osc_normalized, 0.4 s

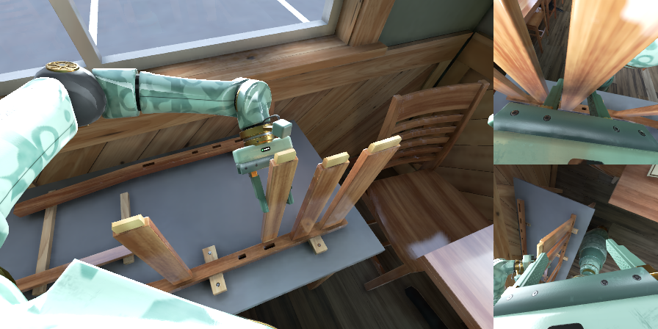R 433 -288 1175, 7 27 -96, -35 -90 -28, 110. L 355 31 986, -63 -48 -61, -60 80 0, 43. Base. Head 17 53. Camera 122 21 1409, 57 18 -80, 29 -96 0

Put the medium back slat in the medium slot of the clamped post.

[0.000, 0.000, 0.000, 0.000, 0.000, 0.000, -1.00, -0.069, -0.043, -0.055, 0.000, 0.000, 0.000, 0.41, 0.000, 0.000, 0.000, 0.000, 0.000]
